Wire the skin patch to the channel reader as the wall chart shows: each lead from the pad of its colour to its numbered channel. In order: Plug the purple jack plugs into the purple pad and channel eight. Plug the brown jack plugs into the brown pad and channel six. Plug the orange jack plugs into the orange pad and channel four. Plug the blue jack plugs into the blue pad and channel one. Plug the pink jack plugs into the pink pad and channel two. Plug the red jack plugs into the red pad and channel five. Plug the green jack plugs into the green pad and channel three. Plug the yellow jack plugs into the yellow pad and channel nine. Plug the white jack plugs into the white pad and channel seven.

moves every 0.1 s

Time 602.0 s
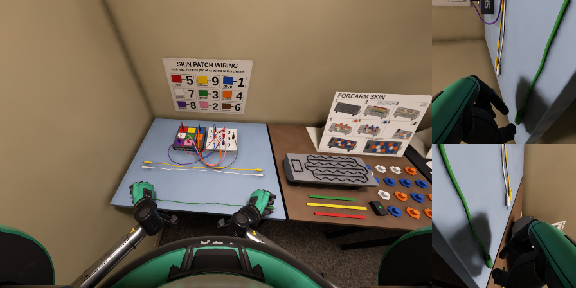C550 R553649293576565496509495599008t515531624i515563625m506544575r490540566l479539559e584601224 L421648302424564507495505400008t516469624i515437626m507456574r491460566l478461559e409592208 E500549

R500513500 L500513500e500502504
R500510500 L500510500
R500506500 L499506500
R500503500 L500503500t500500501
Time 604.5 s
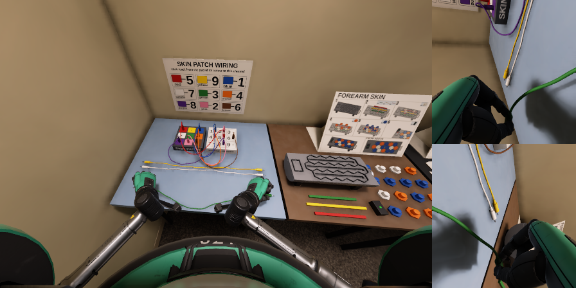C550 R549639304568574497513492599000t514536625i516558626m506544565r490541557l478541552e581602228 L426639310432573506497506400000t514464624i516442626m507456564r490459557l478459552e410594213 E500549

R489459544509507524500t501507498m501500500r500502500l500500501 L517459537500498474500t502494498m500499500e504508524
R489462547510508527500m500500501r500501501 L518461540501498471500m500500501r500499501l501500501
R490466548511508528500t501508498e486503520 L518465542501498470500t501492498
R491471549512508528500e486503521 L518469543501498469500t501493498i500507497
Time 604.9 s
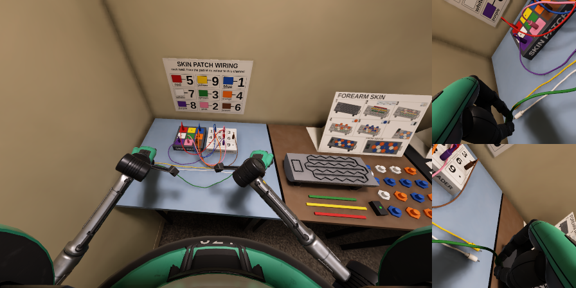C550 R544627321539592502527487595000t514536625i516558626m506544565r490542558l478541553e576604236 L434627325462592505502506400000t514464624i517442626m507456565r490458558l479459553e413599225 E500549

R491474550512508529500t501509497i501491497 L518473544501498469500t501492498i500509497
R491478551511508529500t502511497i502490497m500500499r500500499l501500499 L518477545501498468500t502490497i501510496r500500499l500500499
R492480551512508529500t502512496i502489496m500501498r500501498e493497525 L518480546501498468500t502489496i502511496m500499499r499499498
R492484551512508529500t502513496i502487496l500501498e499495525 L518483547501498468500t502488496i502512496m500499498
